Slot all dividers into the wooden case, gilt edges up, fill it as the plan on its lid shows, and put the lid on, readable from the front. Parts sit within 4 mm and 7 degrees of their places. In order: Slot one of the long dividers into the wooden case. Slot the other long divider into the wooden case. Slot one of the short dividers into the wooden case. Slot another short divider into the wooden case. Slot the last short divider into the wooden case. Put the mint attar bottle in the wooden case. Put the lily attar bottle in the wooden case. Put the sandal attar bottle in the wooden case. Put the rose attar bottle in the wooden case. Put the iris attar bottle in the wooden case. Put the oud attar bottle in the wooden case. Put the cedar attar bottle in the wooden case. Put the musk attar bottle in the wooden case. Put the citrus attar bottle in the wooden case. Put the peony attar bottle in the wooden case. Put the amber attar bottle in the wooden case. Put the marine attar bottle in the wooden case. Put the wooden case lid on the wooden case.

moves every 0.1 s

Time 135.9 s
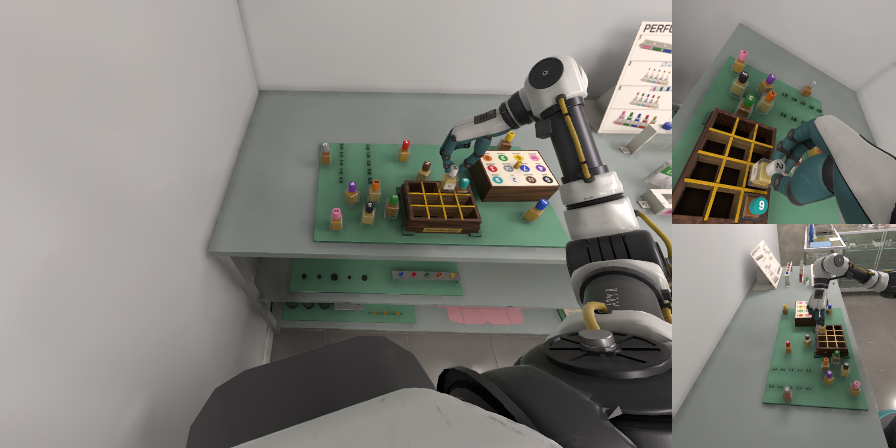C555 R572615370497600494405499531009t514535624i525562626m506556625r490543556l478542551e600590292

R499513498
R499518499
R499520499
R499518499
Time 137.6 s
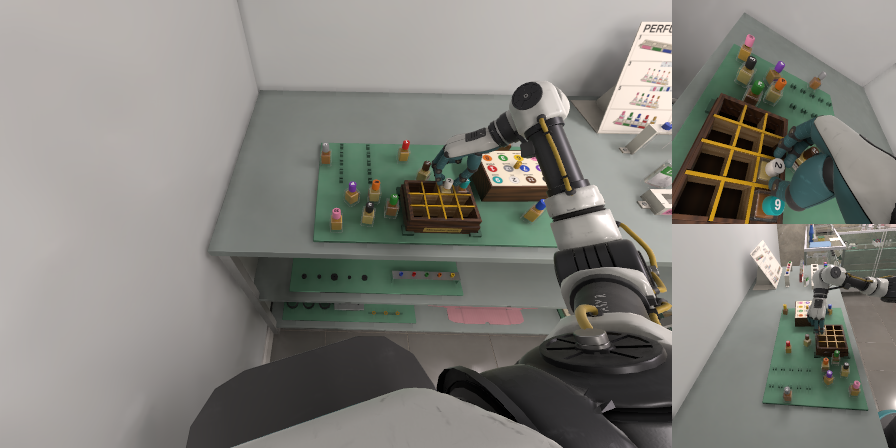C555 R572626370497600493405500530021t515530624i524567626m506564625r490542559l479539554e598594291

R500497499r500500504
R500490499t500497501r500501503l501500503
R500483499501502500500t499497500r500500502l501500502
R499479500501508499500r500500502
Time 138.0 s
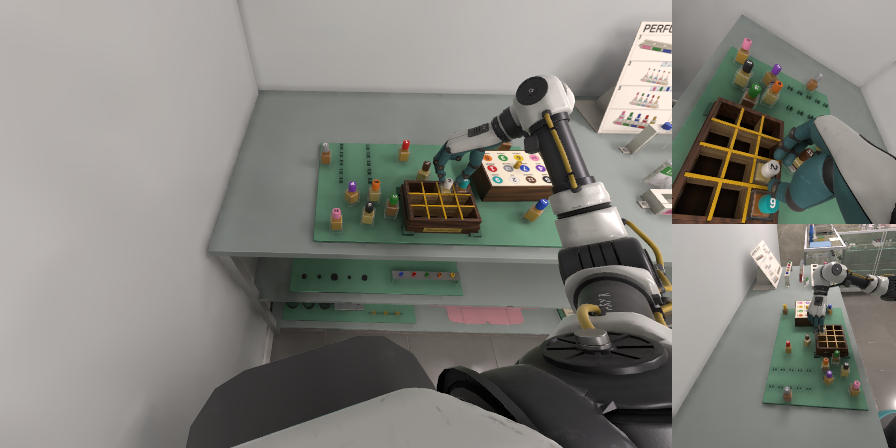C555 R573622370497600494405499532023t515527624i524566626m507565625r490542564l479539558e599593291

R497480501501513498500t500501500l500500502
R494482504501517498500r500499501
R492484509502519499500r500499501
R489490514502520499500r500499501
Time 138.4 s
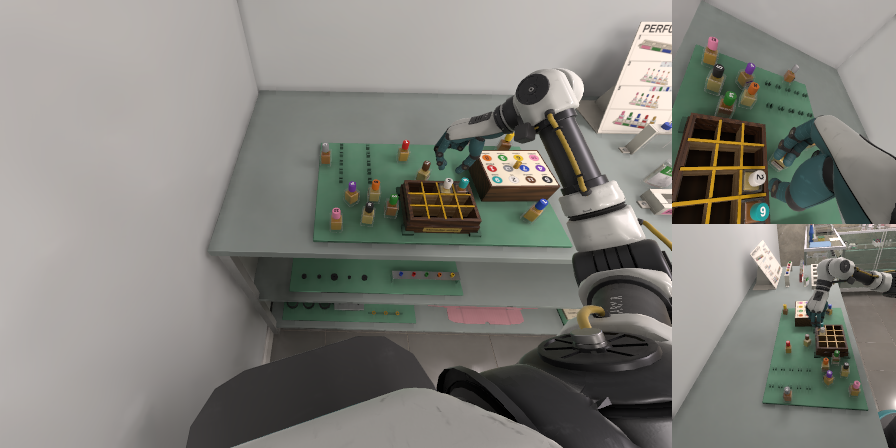C555 R571616373498600496415501553022t515528625i524566626m507565625r490541565l478539559e602591289

R486495519502520499500
R483501521501520499500
R483505521501520498500
R486507518502520498500
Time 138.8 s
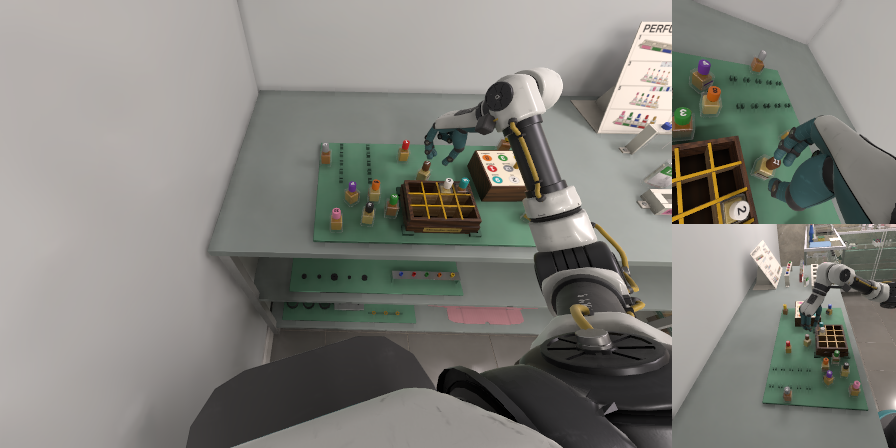C555 R565617381499600497433501574022t515528625i524566626m507565625r490540566l479539559e593598293

R489508514502520499500
R493508508502518499500
R495507504502515499500
R498504501502509499500
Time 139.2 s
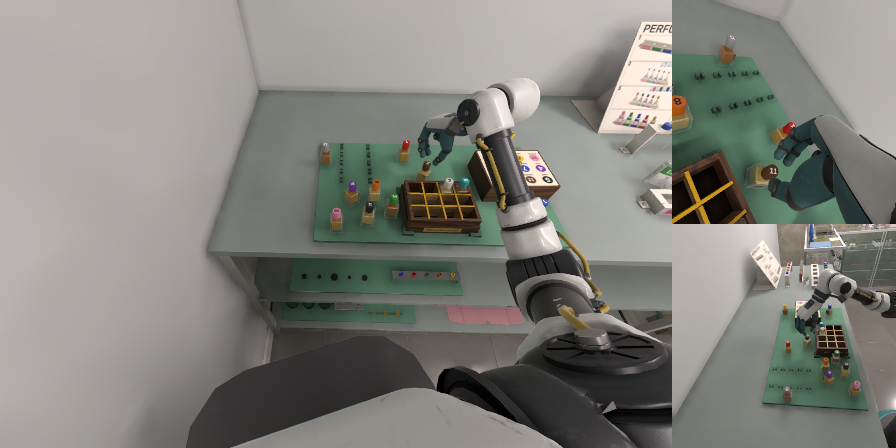C555 R563620385500600500452500588022t515529625i524566626m507565625r490540566l479539559e585605293

hold
hold
R499498499500500500500
hold
R499501499t500497500i500502500m500503500
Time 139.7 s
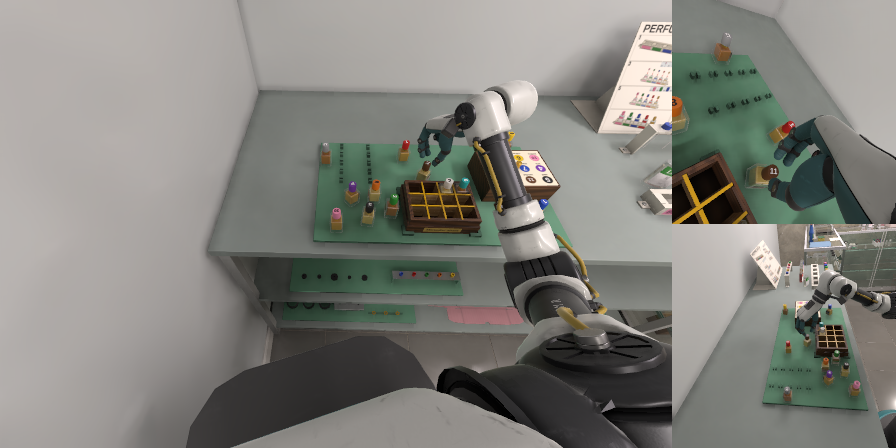C555 R563621385500600500453500588022t515528625i524566626m507565625r490540566l479539559e585606293

R499507500500501499500
R499513500
R498516500
R499512499500500500500
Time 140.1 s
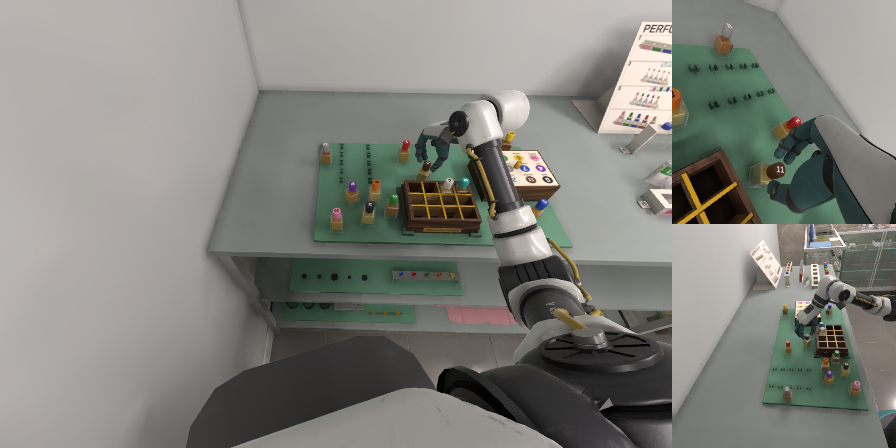C555 R563626386501600500454500589027t515526625i524568626m507568625r490540566l479539559e583608292

R499506498
hold
hold
hold
Rt500506500i500494500m500495500
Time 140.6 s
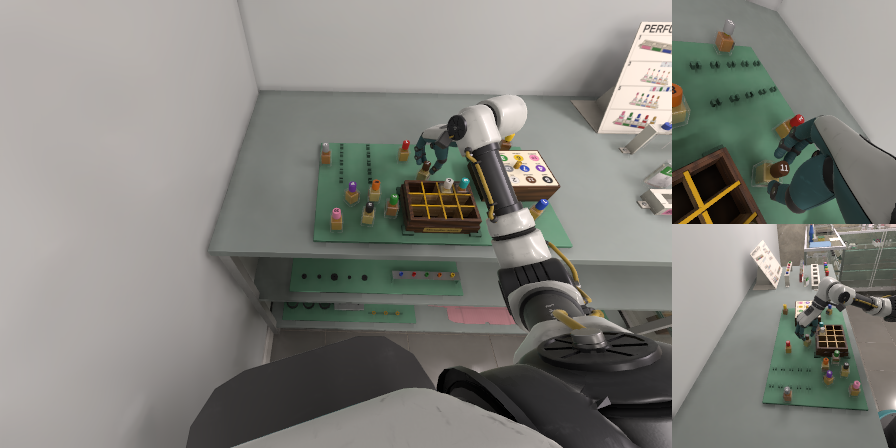C555 R563628385500600500454500589027t515526625i524567626m507568625r490540566l479539559e583609291

hold
Rt500506500i500494500m500495500
Rt500505500i500494500m500495500
Rt500505500i500494500m500495500
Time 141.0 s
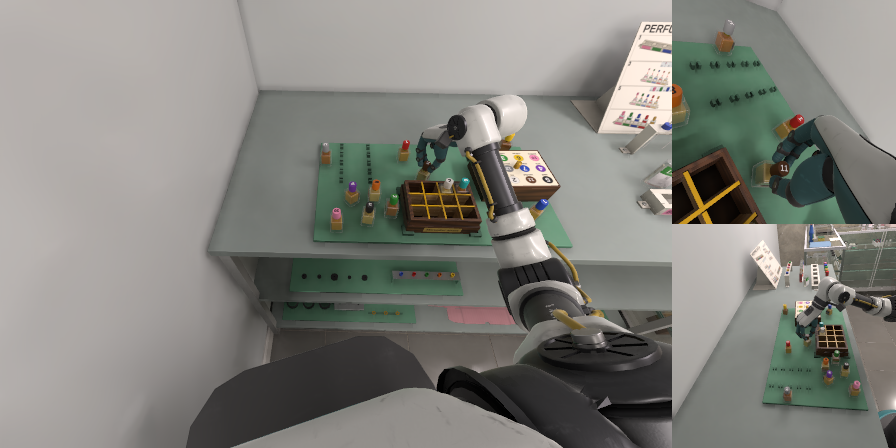C555 R563627385500600500454500589014t515532625i524560626m507561626r490540566l479539559e583609291

Rt500501499i500498499m500499499
Rt501506498i499497499m500498499
Rt501511497i499496498m499496498r500500498l500501498
Rt501513496i499494498m499495498r500500497l501500497
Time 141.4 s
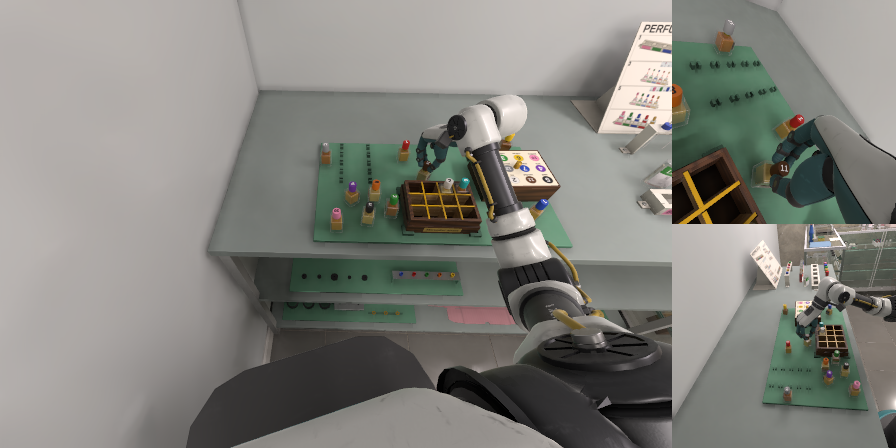C555 R563628385500600500454500589012t515533624i524559626m506561625r490541564l478539558e583609291

R499497499r500500497l501501497
R499495499i499493498m500494498r500500497l501501498
R499487499r500500497l501501498
R500479499l500500498
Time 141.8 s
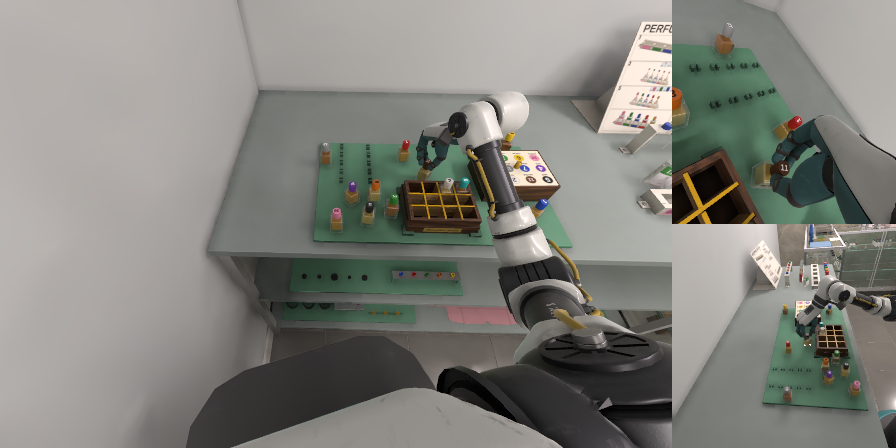C555 R562625385500600500454500589011t515534624i524559626m506560625r490541561l479540555e583608292

R500473499500497500500r500500497l500500498
R500471497500494500500
R499471492500488500500r500501497l500501498
R499473485500483500500
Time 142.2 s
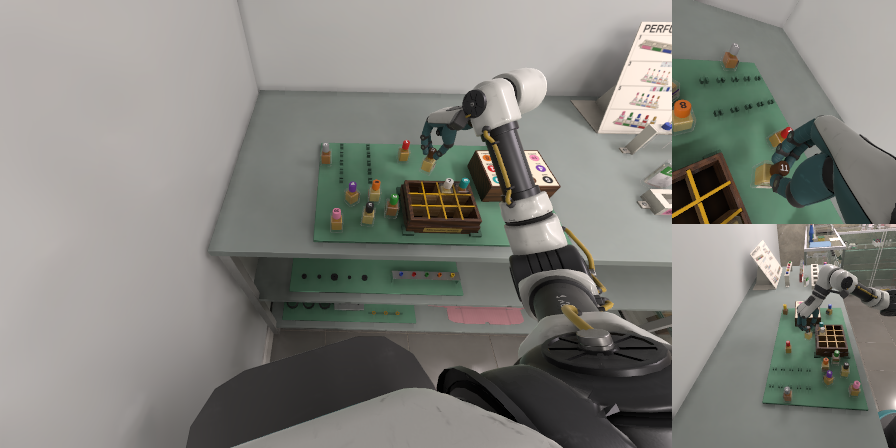C555 R563616384500600500447500585011t515534624i524559626m506560625r490541558l479541553e586603294

R500479477500480500500
R500486469500480501500r500501499l500501499
R500496467500480501500
R499502470500479501500
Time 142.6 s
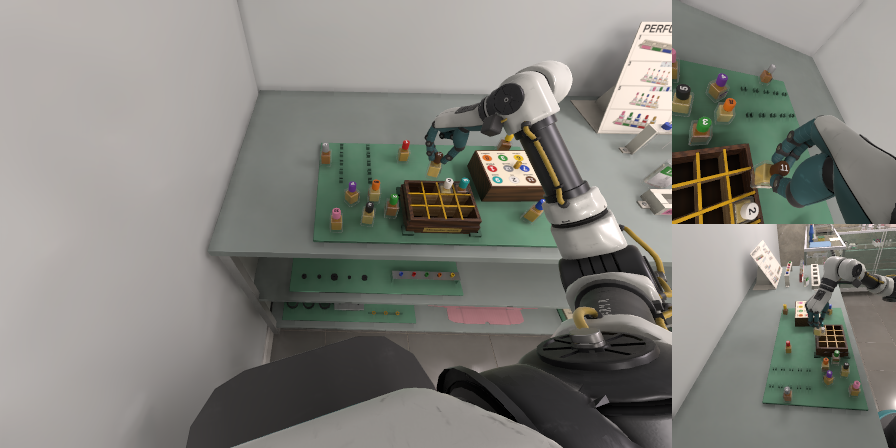C555 R563611373500600500424500565011t515534624i524559626m506560625r490542556l478542551e599595289

R499507479500481501500r499501499
R499507487500484501500
R499504494500491500500
R499501497500496500500
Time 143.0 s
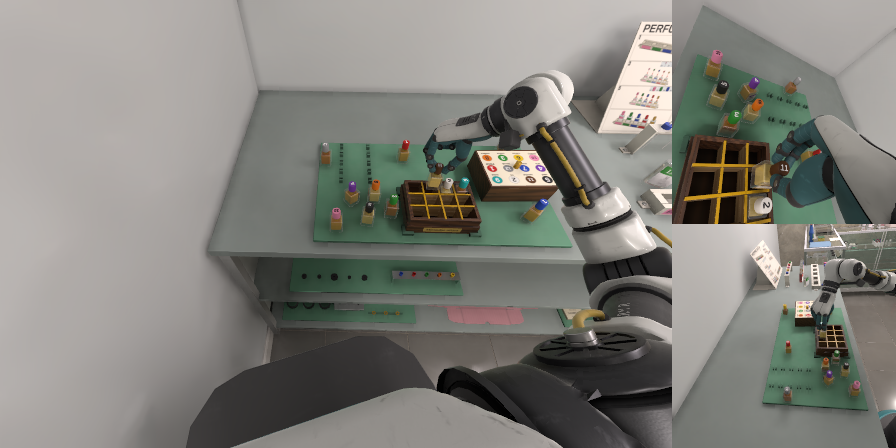C555 R562614368500600501413499550011t515534624i524559626m506560625r490543556l478542551e605591285

R499499499
hold
hold
R499499499501497501500
R499500499501494501500
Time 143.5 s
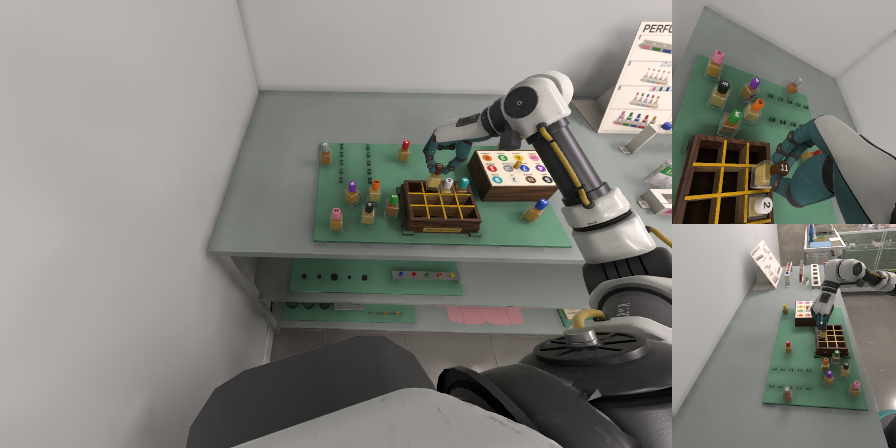C555 R562614368499600501413498549011t515534624i524559626m506560625r490543556l478542551e605591285

R500501499502493501500
R500501499502493501500
R500505499501495501500
R500509499
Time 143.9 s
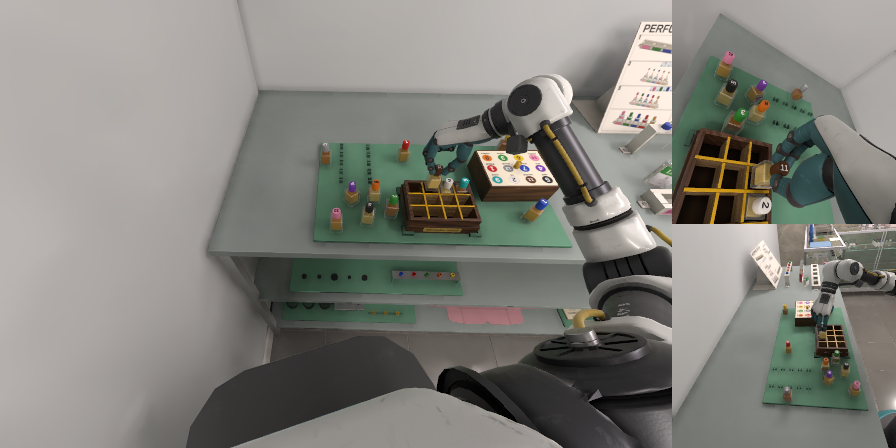C555 R563615368497600503409496541011t515534624i524559626m506560625r490543556l478542551e604591286

R499516499
R499519499
R499520499
R499516499
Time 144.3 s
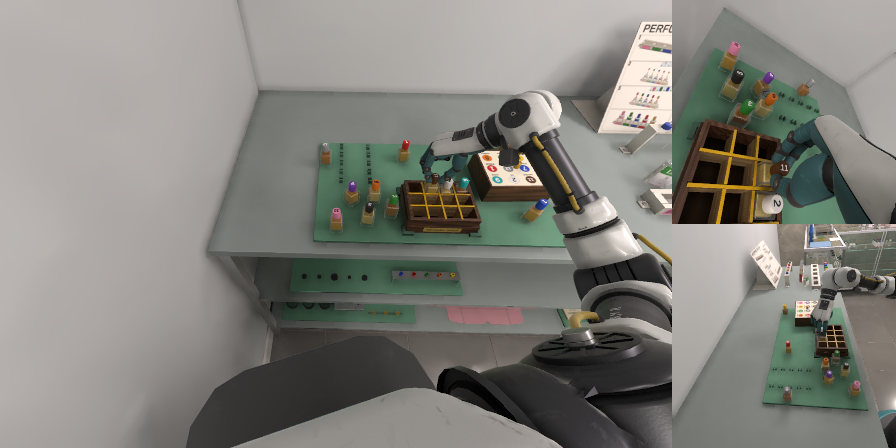C555 R563623368497600503409496540011t515534624i524559626m506560625r490543556l478542551e603594284

R499509499
Ri498492497
hold
hold
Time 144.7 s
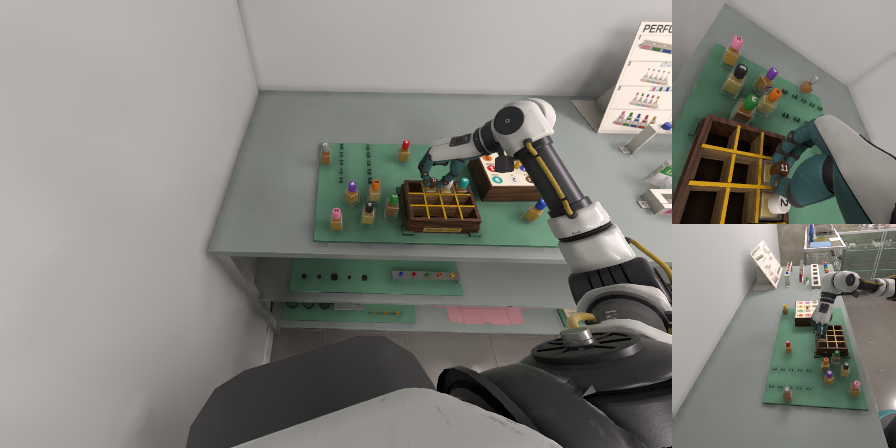C555 R563626369497600503409496540011t515533624i524558625m506560625r490543556l478542551e602596284

Rt501506499i499497499m500497499
Rt500501500i500501500m500501500
Rt500498500i500502500m500502500
Rt500496500i500504500m500504500
Rt500496500i500504500m500504500
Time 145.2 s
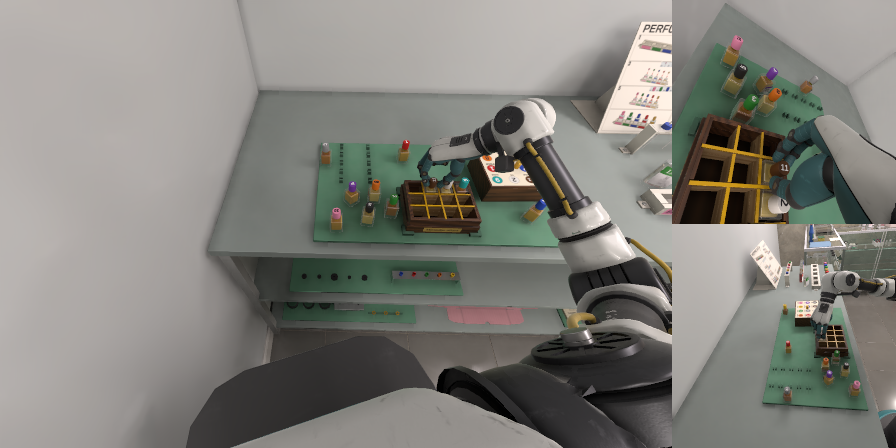C555 R563626369497600503409496540016t515531624i524561626m506563626r490543556l478542551e602596284

Rt500498500
Ri500503500r500499501l500499501
hold
R499493499
R499485499500500499500
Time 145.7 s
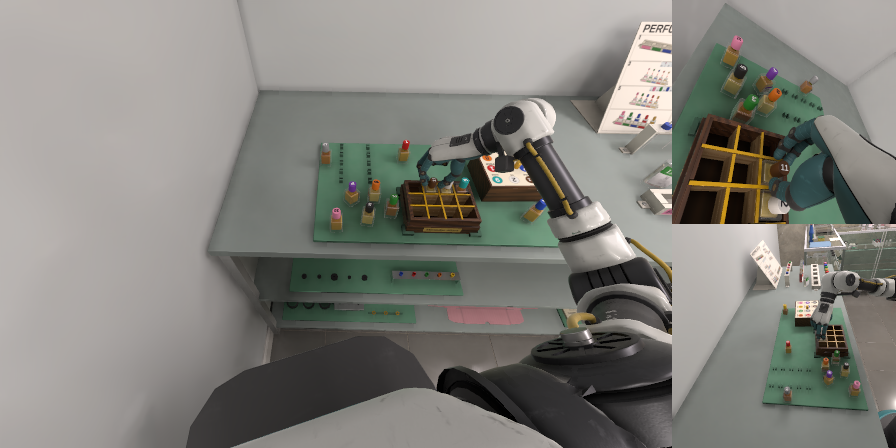C555 R563625368497600503409496540022t515529624i524566626m506566626r490542557l478541552e602595284

R499476499499500498500r500500501l501500501
R499472499498500498500r500500502
R499477499498500498500t500499500r500499506l501498503
R499487499i500499500l501498504
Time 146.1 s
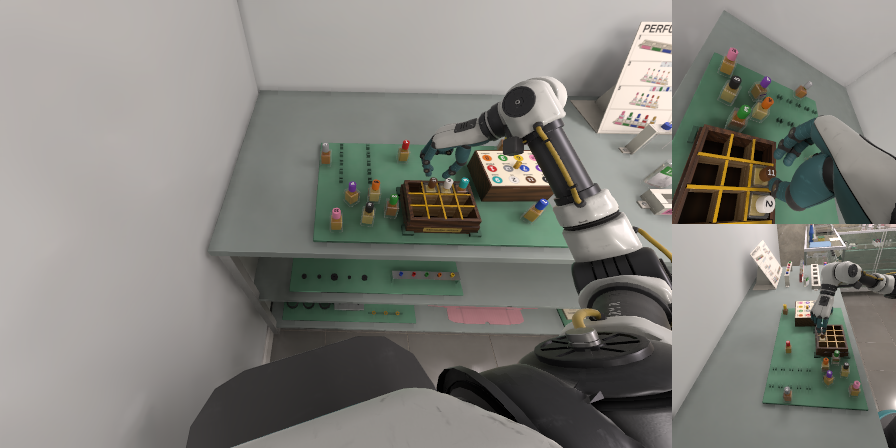C555 R563616368499600501408499540022t515529624i524566626m506566626r490541560l478541554e602593287

R499495499499500499500r500500503l500499502
Rr500500502l500500502
Rr500500502l500500502
R499498499r500500502l501499502
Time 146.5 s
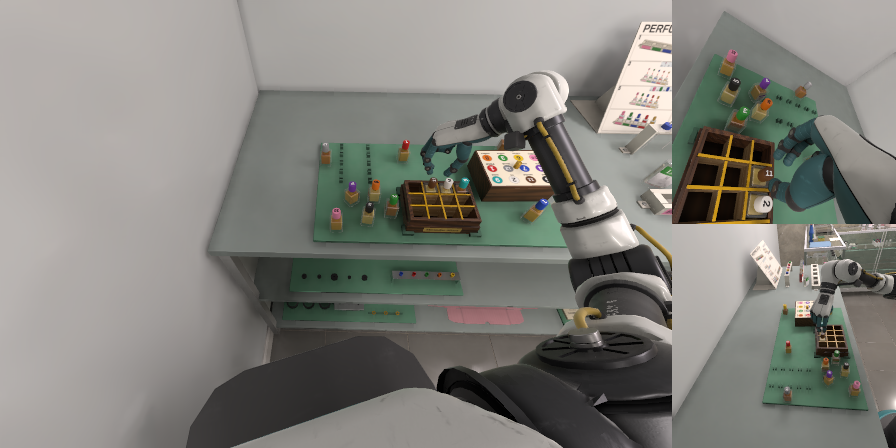C555 R563615368500600500408500540022t515528624i524565626m506566626r490540564l478539557e601593288

R499493499r500500502l501500502e500495500
R499484499e499487499
R499475499501500500500e498479500
R499471499e498476500
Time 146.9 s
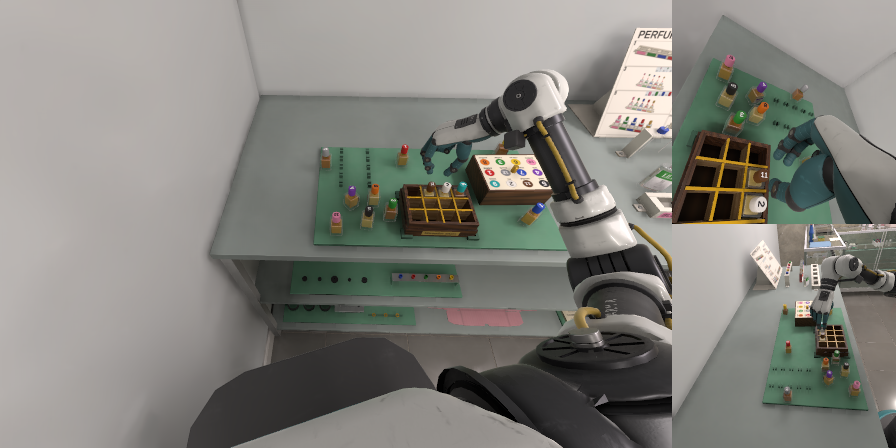C555 R562615369500600500408500540022t515528624i524565626m506566626r490541566l479539559e601593289

R499473499e497477500
R499476499e497478500
R499482499e497480499
R499491499e498488498
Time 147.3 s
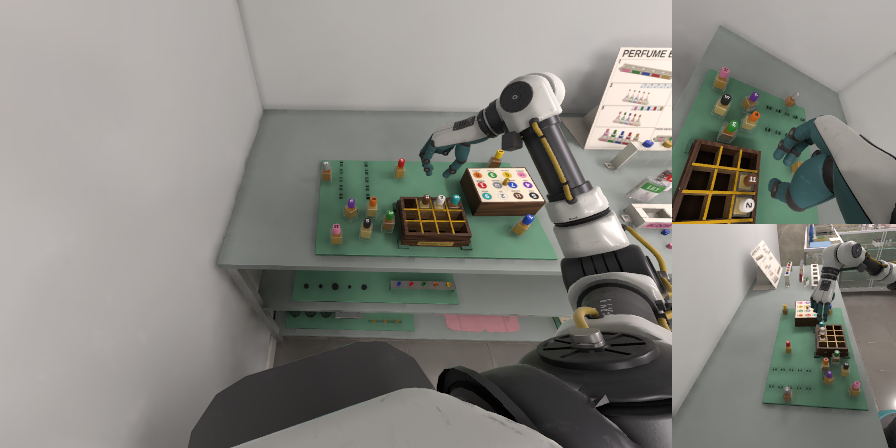C554 R562615371500600501408500540022t515528624i524565626m506566626r490541566l479539559e599594291

hold
hold
hold
R499497499500500500500
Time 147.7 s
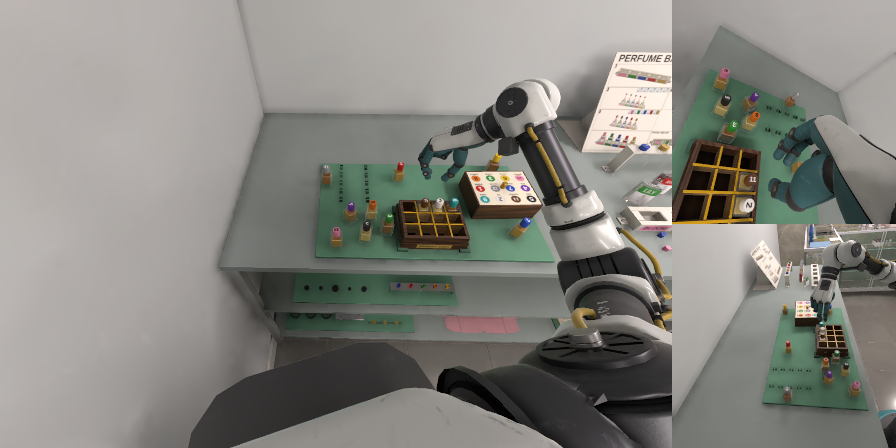C554 R562617372500600500408500540022t515528624i524565626m506566626r490541566l479539559e598595291

hold
R498497500500503500500t500498500i500503500m500502500
R498496503500508500500
R496497508500513500500
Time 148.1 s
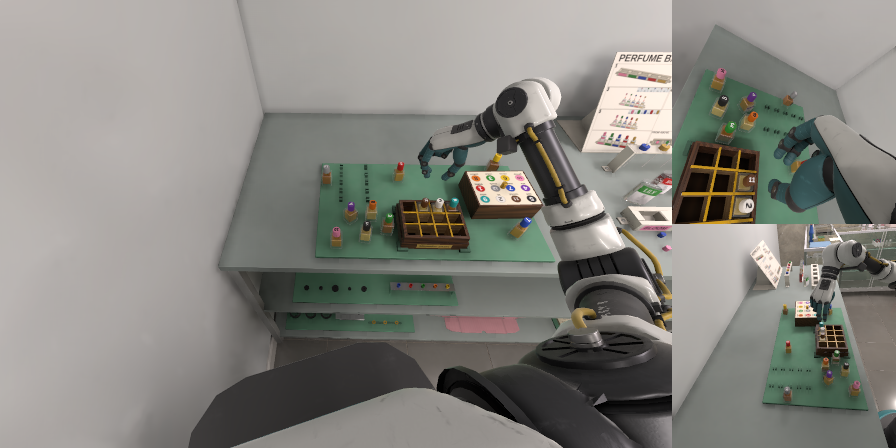C554 R562616372500600500410500544025t515527624i524567626m506567626r490541566l479539559e598595291

R495500513500517500500
R493504519500519500500
R492508523500520500500
R491510526500520500500
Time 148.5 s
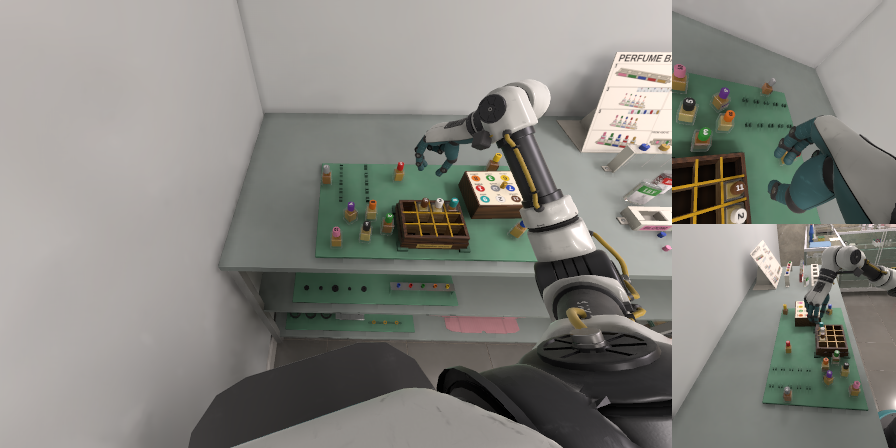C554 R560618379499600500424500565027t515526624i524568626m506568626r490541566l479539559e591601293

R490512528500520499500
R490513529500520499500
R489514529501520499500
R490515529501520499500
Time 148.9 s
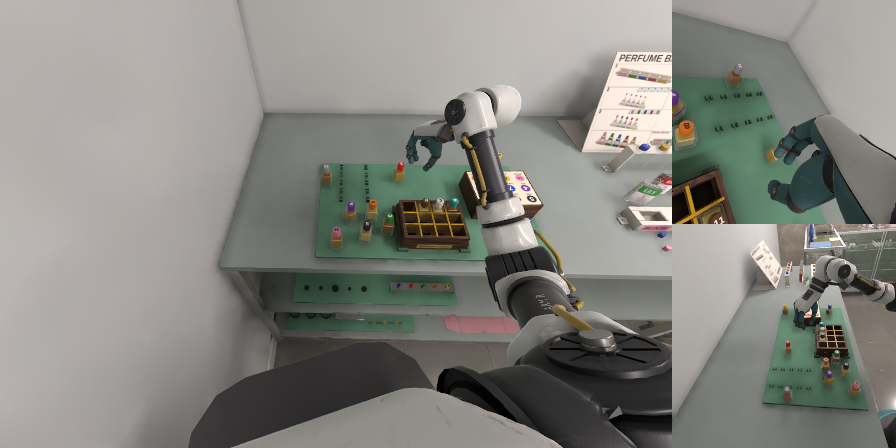C554 R556624391499600499444500583027t515526624i524568626m506568626r490541566l479539559e575608300

R490516529501520499500
R491515528501520499500
R492514526501520499500
R493514522501520499500
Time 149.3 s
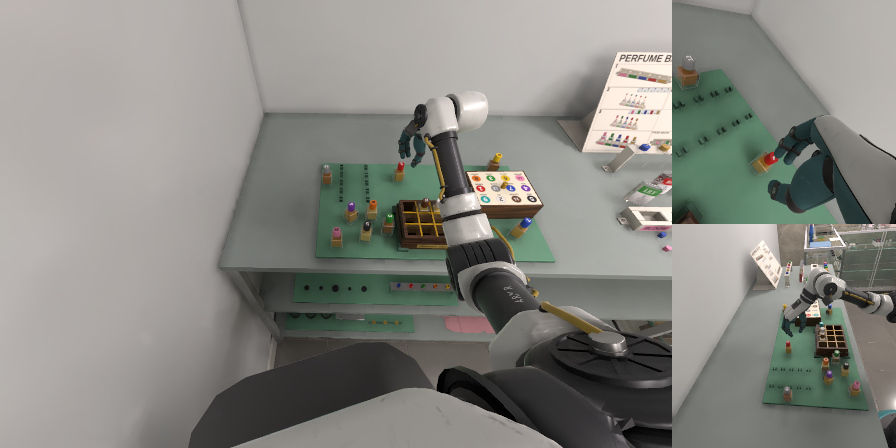C554 R553631402500600499469501595027t515526624i524568626m506568626r490541566l479539559e561609305

R494512518501520499500
R495510514501519499500
R496508509501517500500
R497505504500513500500
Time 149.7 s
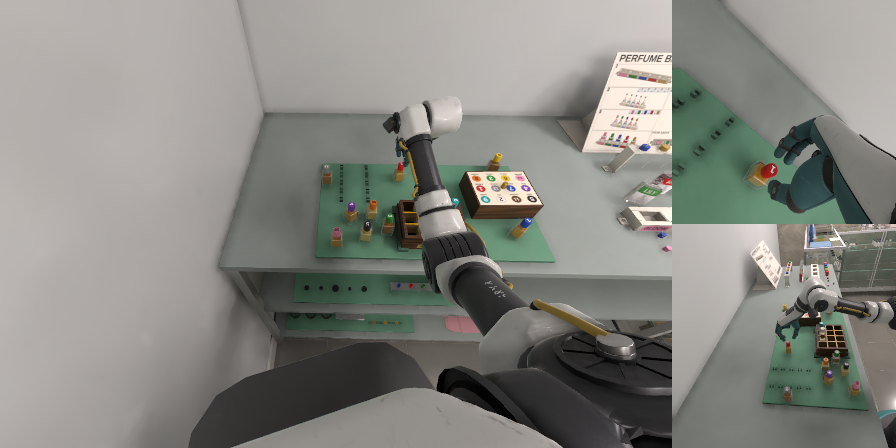C554 R551636409500600500494500600027t515526624i524568626m506568626r490541566l479539559e552608308

R499502501
hold
hold
hold
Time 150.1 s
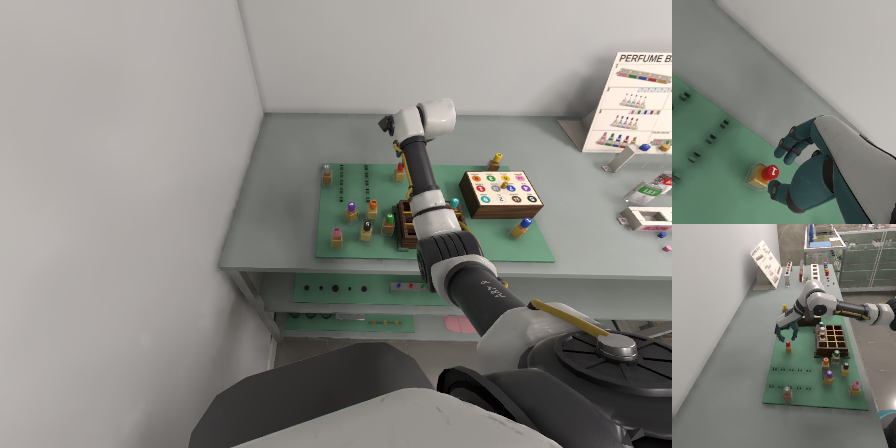C554 R551637409500600499500501600027t515526624i524568626m506568626r490541566l479539559e550608308

R499504499501500499500
R500510499
R500515498
R500514499
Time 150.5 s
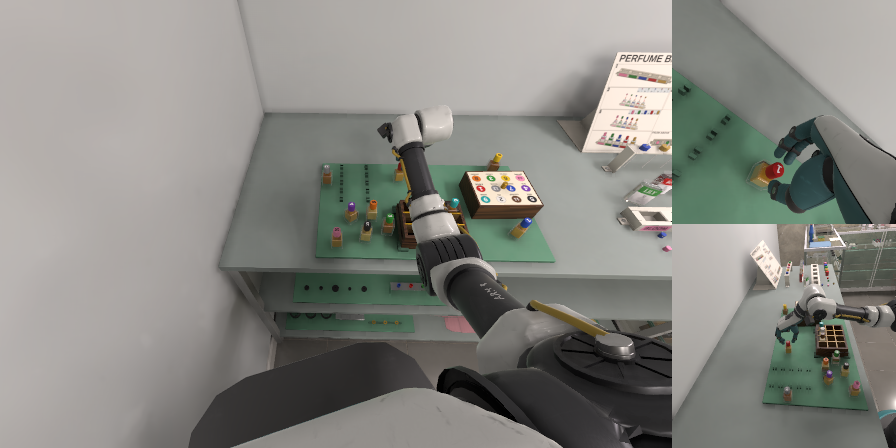C554 R552641409501600500500500600027t515526624i524568626m506568626r490541566l479539559e550609307

R499509499
hold
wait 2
Rt500506500i500494500m500494500
hold
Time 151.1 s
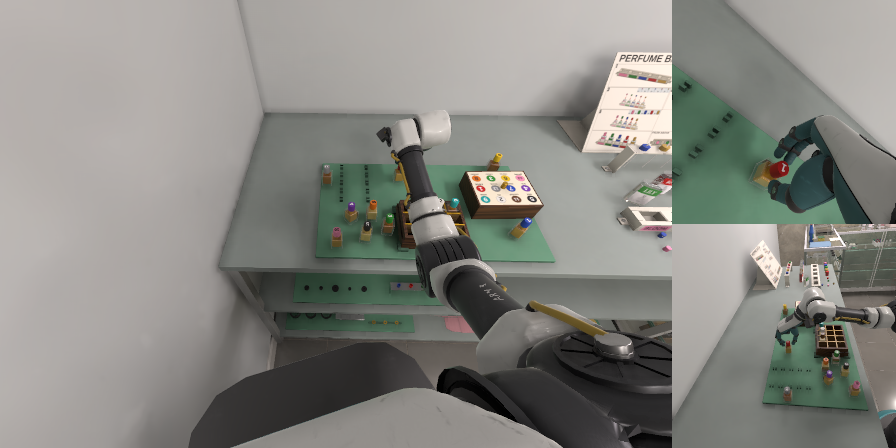C554 R551643409501600500500500600024t515527624i524567626m506566626r490541566l479539559e550610307

Rt500506500i500494500m500494500
Rt500505500i500494500m500494500
Rt500502500i500494500m500494500
Ri499498499m500498499
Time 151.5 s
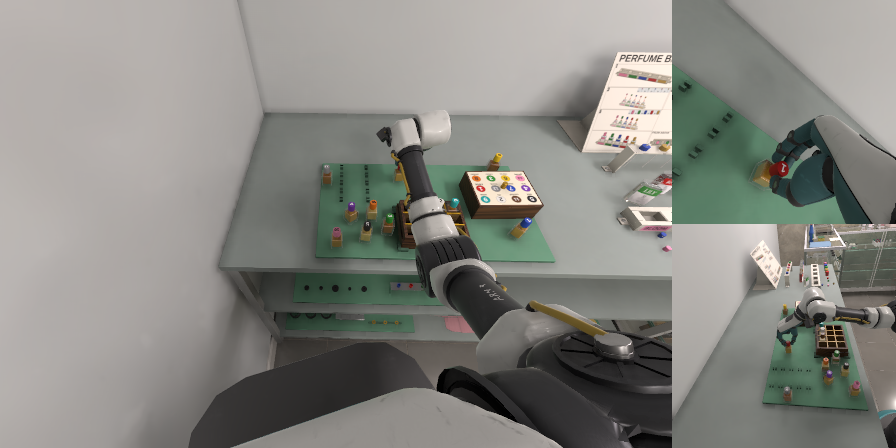C554 R551643409501600500500500600013t515532625i525560626m506560627r490541566l479539559e550610307

Rt501507498i499498499m500497498r500500499
Rt502513496i499497498m500496497r500500497l500500498
Rt502514496i499494498m500495497
Rt501512496r500500497l501500497
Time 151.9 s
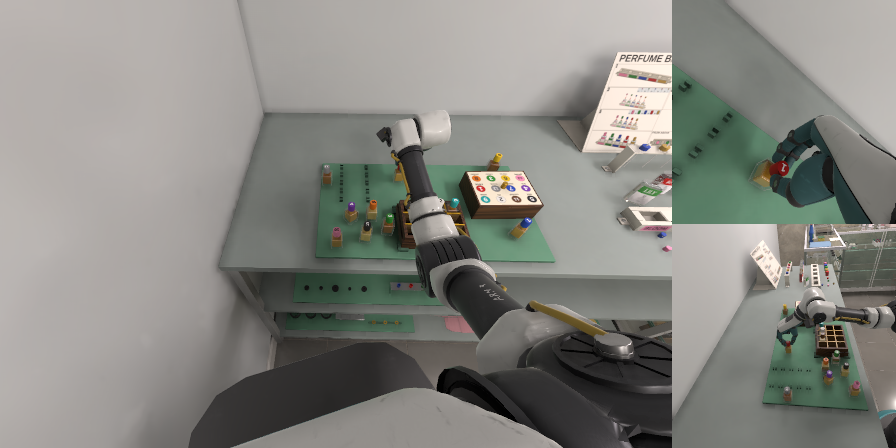C554 R551643409501600500500500600011t515533624i524560626m506560625r490540563l479539558e550610307

Ri499493498m500493497r500500497
R499497498l501501498
R499492498501499500500r500500497l500500498
R499484499
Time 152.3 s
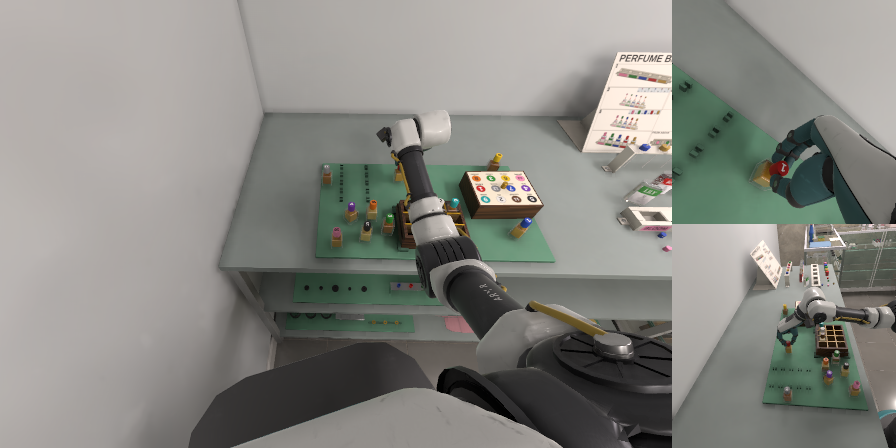C554 R551643409500600500500500600011t515533624i525559625m507559625r490540560l479540555e550610306

R500478498500495500500i498494498m499494498r500501497l500500498
R501476497500489500500
R503475493500484500500
R507474488500482501500t501512496r500501498l500501498
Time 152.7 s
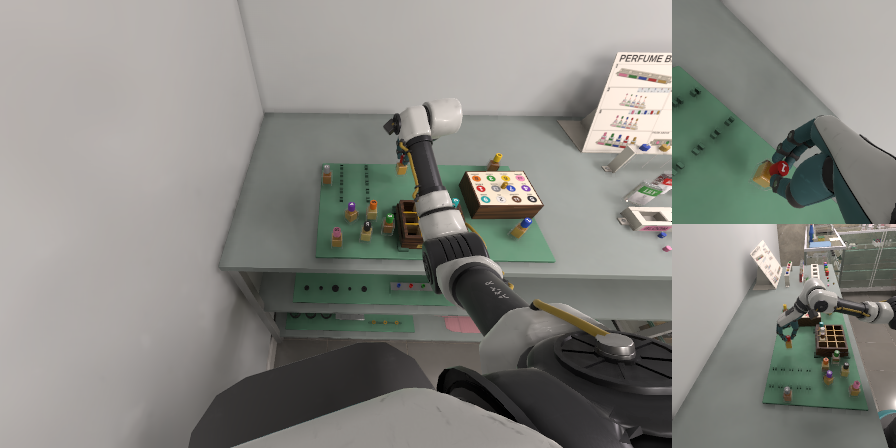C554 R552635408501600501487499599011t515533624i524559626m506559626r490541558l479540553e554608307

R510474483500481501500
R513475478500480500500
R514477475500480500500t501512497r499501499l500501499
R515480473500480501500
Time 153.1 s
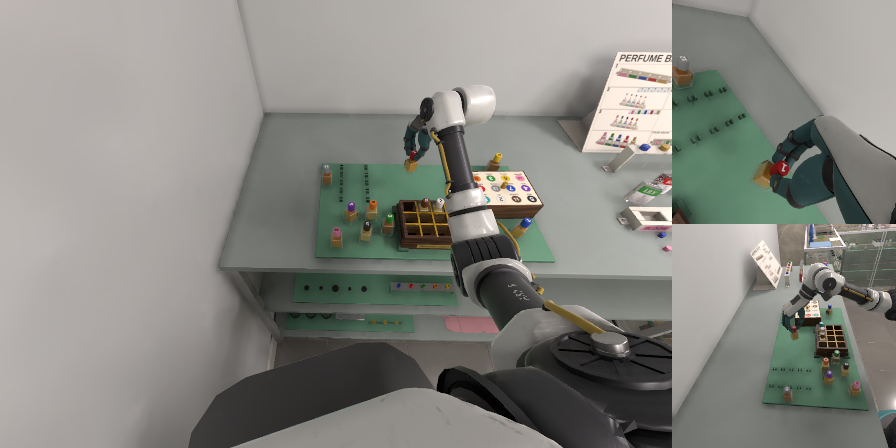C554 R557626401500600501462499592011t515533624i524559626m506559626r490542556l478541551e566607305

R516482472500480501500
R517484471500480501500
R517486471500481500500
R517488470500481500500
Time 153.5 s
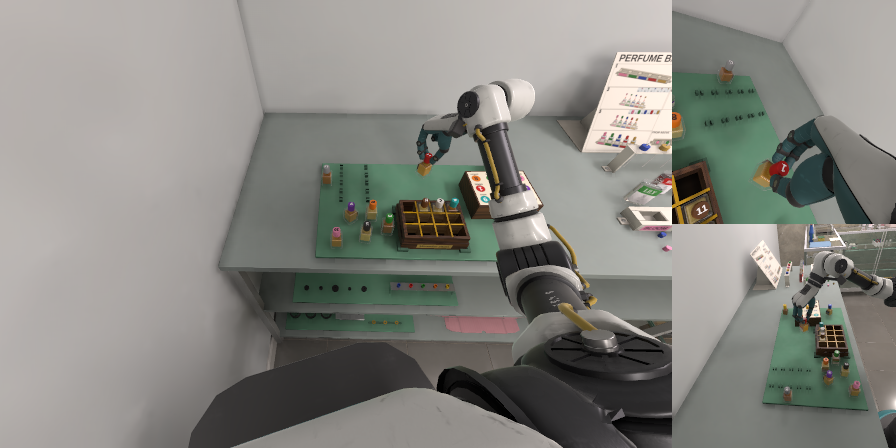C554 R563620390500600502438498579011t515533624i524559626m506559626r489543556l478542551e583603299

R518490469500480501500
R518492469500480501500
R518494469500481501500
R518496469500481500500
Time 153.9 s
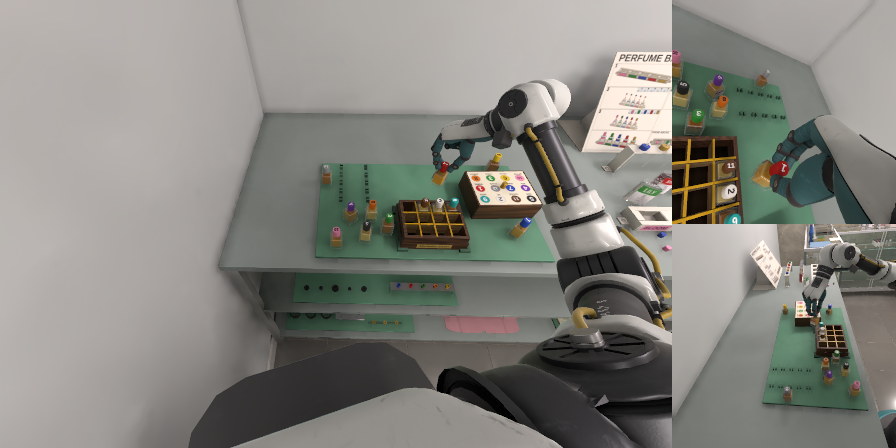C554 R570617378499600502420498559011t515533624i524559626m506559626r489543556l478542551e600594290

R518499469500480500500
R518502470500480500500
R517507472500481501500
R515511476500481501500
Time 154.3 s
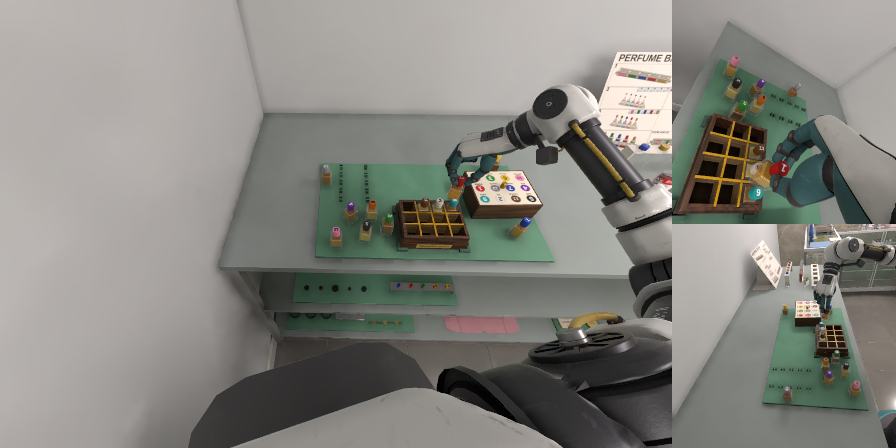C554 R577619367499600502407498536011t515533624i524559626m506559626r489543556l478542551e612580282

R511515482500481500500t500512496
R506517488500481500500
R502518493500485500500
R500517497500491500500
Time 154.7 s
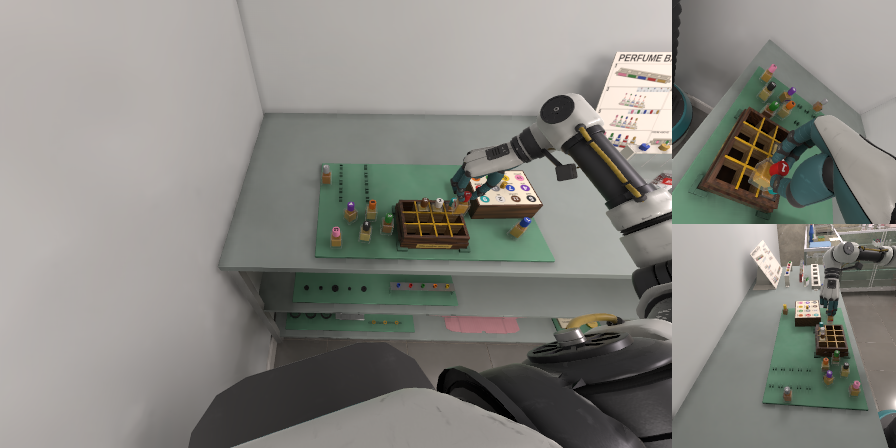C554 R580625362498600502401497514011t514533624i524559626m506559626r489543556l478542551e611583282

R499513498499496499500
hold
hold
hold
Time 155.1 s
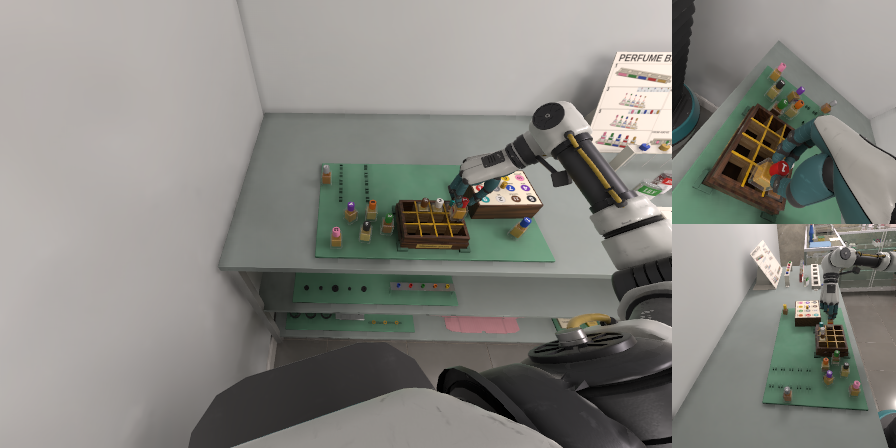C554 R580629361498600501400498509011t514533624i524559626m506559626r489543556l478542551e609586283

hold
R500500499501496501500
R500502500501492501500
R499506500
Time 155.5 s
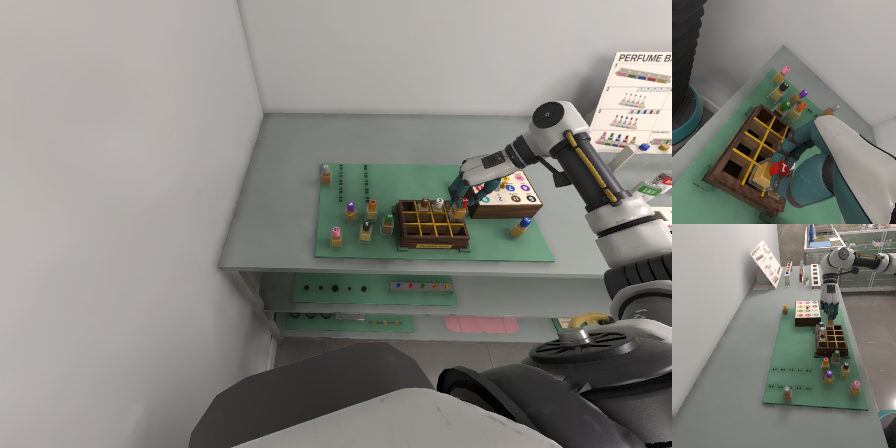C554 R580630362497600502400497502011t514533624i524559626m506559626r489543556l478542551e608587284

R499510499
R499516498
R500520498
R499519499
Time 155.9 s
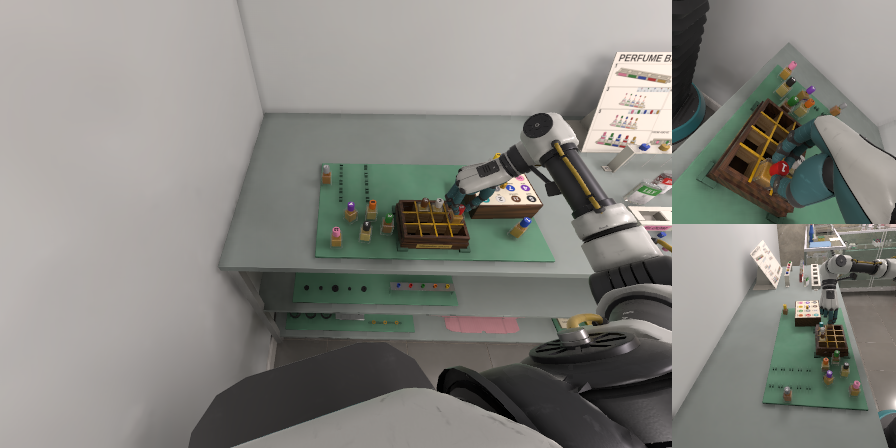C554 R581637362497600502400497502011t514533624i524559626m506559626r489543556l478542551e605591284

R499516499
R499509500
R499502499
hold
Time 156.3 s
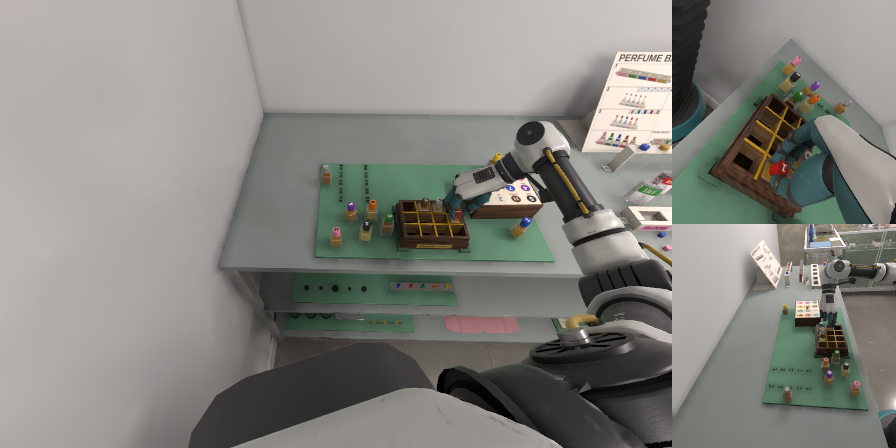C554 R580641362497600502400497502011t514533624i524559626m506559626r489543556l478542551e603594284

hold
Rt500506498i500497499m500497499
Rt500501500i500499500m500499500
Rt500498500i500502500m500502500
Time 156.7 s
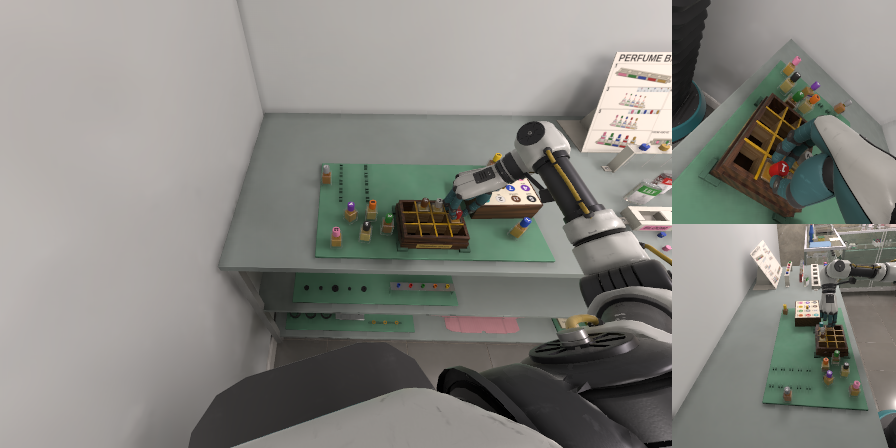C554 R581641362497600502400497502013t514532624i524560626m506560626r489543556l478542551e603594284

Rt500496500i500504500m500504500
Rt500496500i500505500m500505500
Rt500498500
Rr500500503l500499503
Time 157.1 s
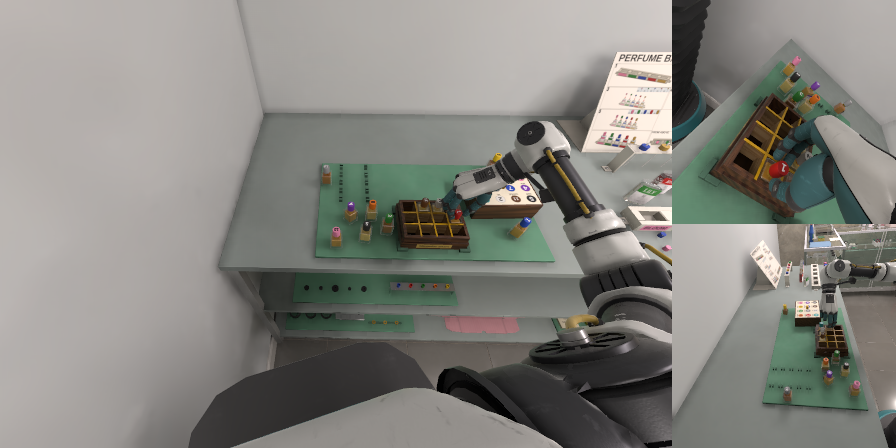C554 R581641362497600502400497502021t514528624i524565626m506565626r489543556l478542551e604594284

Rt501500500m500501499r500499503
R499494499i499500500r500498507l501498506
R499486499r500499504l501500504
R495480500500502500500r500500504l500500503
